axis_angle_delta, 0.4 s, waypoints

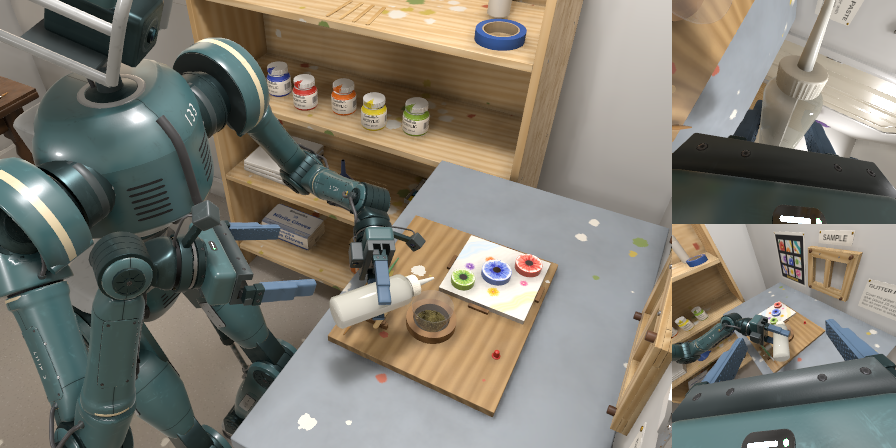R 397 -78 1170, 51 77 -38, 84 -54 3, 110. L 465 67 965, 54 -79 -28, 25 -16 95, 52. Base. Camera 753 -503 1726, -40 62 -67, 85 52 -3

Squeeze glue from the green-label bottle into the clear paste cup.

right position: 0.0 0.0 0.0
left position: 1.5 0.5 0.3; rotation: -0.74 0.66 0.13 29.4; gripper: 5.0
base: 0.0 0.0 0.0
